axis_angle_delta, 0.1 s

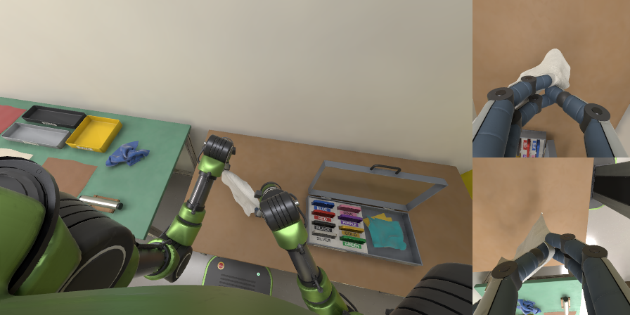R 322 -31 1153, 0 14 -99, -100 1 0, 0, tips 0 -5 146, 12 1 146, -12 6 148. L 491 134 1113, 0 0 -100, 100 4 0, 0, tips 0 1 144, 12 -8 146, -12 0 145. Base. Camera 100 13 1825, 52 10 -85, 19 -98 0

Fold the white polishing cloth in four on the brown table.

right position: -0.2 -0.8 -0.2; rotation: -0.99 0.16 0.00 1.6; thumb: 0.0 3.2 -2.1; index: 0.0 -2.1 -1.2; middle: 0.0 -2.7 -1.6
left position: -2.8 1.6 -1.0; rotation: 0.89 0.44 -0.10 0.2; thumb: 0.0 -2.4 -1.7; index: 0.0 2.2 -1.2; middle: 0.0 1.8 -1.1
base: 0.0 0.0 0.0
